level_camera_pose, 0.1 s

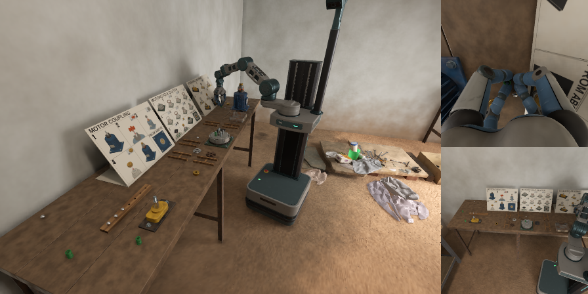R -10 587 1870, 0 100 0, -44 0 90, 11, tips 0 -18 157, 10 0 153, 0 12 153, -21 0 158. Base. Camera 617, 0 49 87, 100 1 0
R498647718500600500456500590011t500500500i500500500m500500500r500500500 B500500500

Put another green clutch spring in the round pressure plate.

R497645718500600500456500590000t500509497i497500499m500497499r515500493
